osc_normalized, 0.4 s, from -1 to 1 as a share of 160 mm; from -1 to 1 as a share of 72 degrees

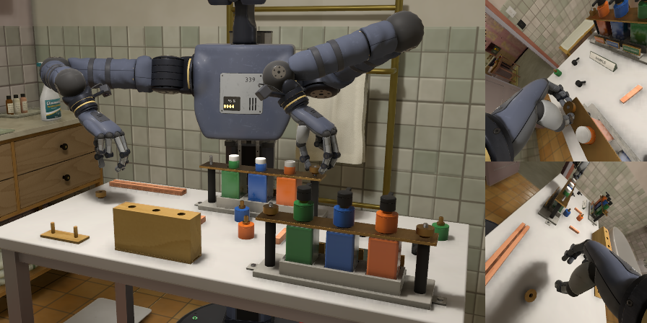R 407 -285 952, 0 0 -100, 38 93 0, 45, tips 15 16 124, 24 75 125, 6 77 125, -10 41 66, -22 39 59. L 460 215 979, 0 1 -100, -42 -91 -1, 20, tips 15 -30 124, 24 -66 125, 7 -64 125, -11 -43 56, -22 -42 50. Base. Camera 1655 211 1277, -96 -13 -24, -13 99 0

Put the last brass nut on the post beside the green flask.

[-0.218, -0.246, -0.311, 0.003, 0.003, 0.289, 0.19, 0.000, 0.025, -0.003, 0.000, -0.013, -0.003, 0.000, -0.019, -0.003, 0.000, 0.000, 0.000, 0.000, 0.000, 0.000, 0.000, 0.000, 0.000, 0.000, 0.000, 0.000, 0.88, 0.000, 0.000, 0.000, 0.000, 0.000, 0.000, 0.000, 0.000, 0.000, 0.000, 0.000, 0.000, 0.000, 0.000, 0.000, 0.000, 0.000, 0.000]
